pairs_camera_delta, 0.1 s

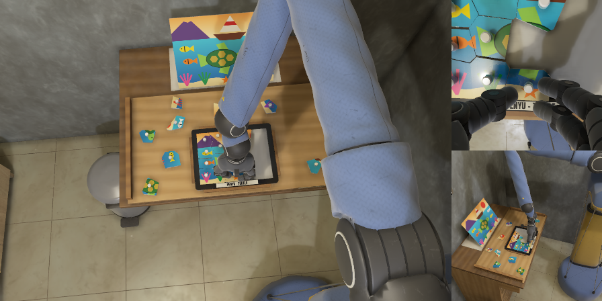R 30 79 1351, 0 36 93, 100 -6 2, 20, tips 0 -22 177, 15 22 179, -15 19 178. Base. Camera 1348, 0 -35 -94

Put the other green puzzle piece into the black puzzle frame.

position x=-13 y=-4 z=-15 rotation rx=+0.0 ry=+1.3 rz=+3.3 grip=+3 thumb thumb_x=+0 thumb_y=-1 thumb_z=+0 index index_x=+0 index_y=+0 index_z=+0 middle middle_x=+0 middle_y=+3 middle_z=+0 | base forward=+0 left=+0 turn_left=+0.0
